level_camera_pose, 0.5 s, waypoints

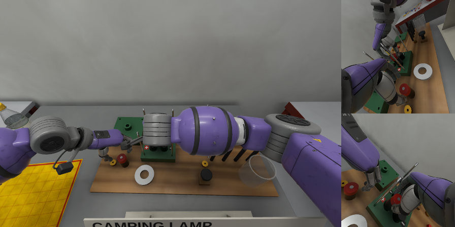R -72 446 279, 0 100 0, -27 0 96, 25, tips 15 25 124, 25 64 126, 6 66 125, -10 43 56. L -188 458 226, 0 100 0, -82 0 -57, 51, tips 15 -13 125, 23 -80 125, 6 -79 125, -10 -40 66. Base. Head 0 47. Camera 1288, 0 73 68, 100 0 0
R482611320500600500473500596025t500500500i500500500m500500500r500500500 L453614306500600500418500443051t500500500i500500500m500500500r500500500 B500500500 E500500

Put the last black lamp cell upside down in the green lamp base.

R482613320501600502472499596010t502519495i498488496m500493498 L453619306500600500418500443041t500495500i500505500m500505500
